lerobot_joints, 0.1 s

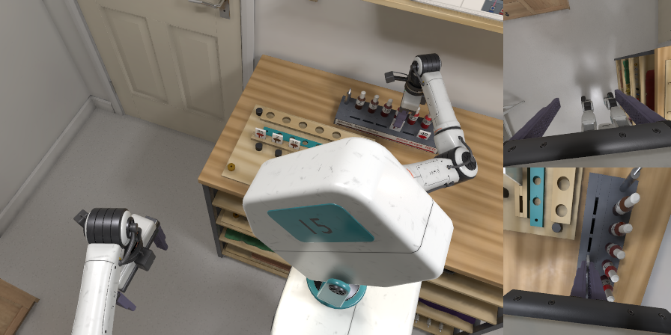R joints -59 39 86 83 -116 103 -60, -10 -715 75, 0 0 -100, 2 -100 0, 5. L joints 117 25 -94 94 -65 96 -111, 432 86 306, 0 0 -100, 0 -100 0, 128. Torso joints 390. Base. Camera 128 234 1172, 19 -47 -86, -93 -38 0
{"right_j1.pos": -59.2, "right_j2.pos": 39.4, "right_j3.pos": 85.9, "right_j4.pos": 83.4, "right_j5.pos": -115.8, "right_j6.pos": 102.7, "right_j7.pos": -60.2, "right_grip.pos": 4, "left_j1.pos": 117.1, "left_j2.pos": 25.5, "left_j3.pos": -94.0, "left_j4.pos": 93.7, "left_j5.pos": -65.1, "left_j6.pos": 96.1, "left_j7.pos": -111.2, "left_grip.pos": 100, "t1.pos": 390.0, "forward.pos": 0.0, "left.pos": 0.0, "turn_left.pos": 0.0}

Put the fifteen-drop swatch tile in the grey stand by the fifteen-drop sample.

{"right_j1.pos": -59.1, "right_j2.pos": 39.3, "right_j3.pos": 85.5, "right_j4.pos": 83.3, "right_j5.pos": -116.0, "right_j6.pos": 102.3, "right_j7.pos": -60.3, "right_grip.pos": 0, "left_j1.pos": 117.2, "left_j2.pos": 25.5, "left_j3.pos": -94.0, "left_j4.pos": 93.7, "left_j5.pos": -65.0, "left_j6.pos": 96.1, "left_j7.pos": -111.2, "left_grip.pos": 100, "t1.pos": 390.0, "forward.pos": 0.1, "left.pos": 0.0, "turn_left.pos": 0.0}
